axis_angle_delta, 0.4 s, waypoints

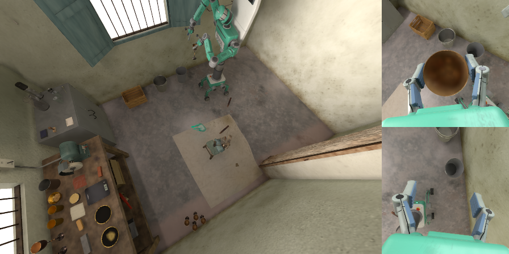R 474 -290 1068, 31 -10 -95, -19 -98 5, 96. L 478 -4 1131, 59 -41 -70, -57 -82 0, 71. Base. Camera 1047 1581 2349, -12 -35 -93, -95 31 1

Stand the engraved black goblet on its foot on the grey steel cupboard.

right position: 0.0 0.0 0.0; rotation: -0.99 0.10 0.09 0.1
left position: 0.0 0.0 0.0; rotation: -0.97 0.26 0.01 0.1; gripper: 6.2
base: 12.5 1.5 2.3
